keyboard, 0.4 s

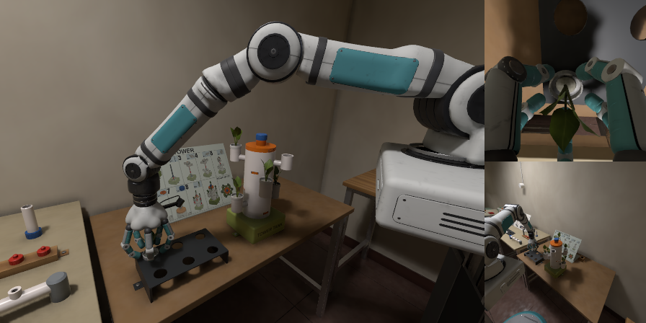R -246 441 530, 0 100 0, -21 0 -98, 52, tips 0 -34 146, 33 -11 147, 20 28 147, -20 27 146, -33 -11 146. Base. Camera 1254, 1 30 95, 100 -5 0

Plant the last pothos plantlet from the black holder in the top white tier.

> d1 f11 x17 thumb 0 11 1 index -9 3 1 middle -5 -7 0 ring 6 -8 1 little 9 3 1
